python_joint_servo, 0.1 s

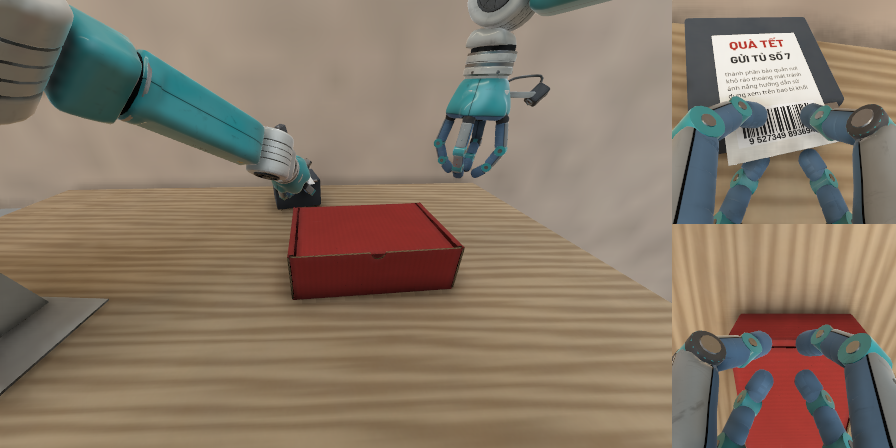R joints 87 43 -81 69 -84 83 83, 572 -208 950, 1 0 -100, -77 64 -1, 27, tips 0 -20 123, 20 0 123, 0 20 123, -20 0 123. L joints 84 9 -116 33 -139 25 63, 758 93 860, 86 -6 -51, 38 -59 71, 34, tips 0 24 123, 24 0 124, 0 -24 123, -24 0 123. Torso joints 440. Base. Head 0 28. Camera 168 0 1060, 88 0 -47, 0 -100 0
right.servo_j([1.524, 0.750, -1.409, 1.210, -1.465, 1.453, 1.447])
right.gripper.move(0.027)
right.move_thumb(0.000, -0.020, 0.123)
right.move_index(0.020, 0.000, 0.123)
right.move_middle(0.000, 0.020, 0.123)
right.move_ring(-0.020, 0.000, 0.123)
left.servo_j([1.460, 0.164, -2.033, 0.575, -2.429, 0.437, 1.105])
left.gripper.move(0.034)
left.move_thumb(0.000, 0.024, 0.123)
left.move_index(0.024, 0.000, 0.124)
left.move_middle(0.000, -0.024, 0.123)
left.move_ring(-0.024, 0.000, 0.123)
torso.move(0.440)
base.move(0.000, 0.000, 0.000)
head.move(0.000, 0.490)

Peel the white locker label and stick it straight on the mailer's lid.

right.move_ring(-0.021, 0.000, 0.124)
left.servo_j([1.463, 0.170, -2.032, 0.590, -2.441, 0.444, 1.117])
left.move_middle(0.000, -0.023, 0.124)
left.move_ring(-0.024, 0.000, 0.124)
base.move(0.000, 0.000, 0.001)
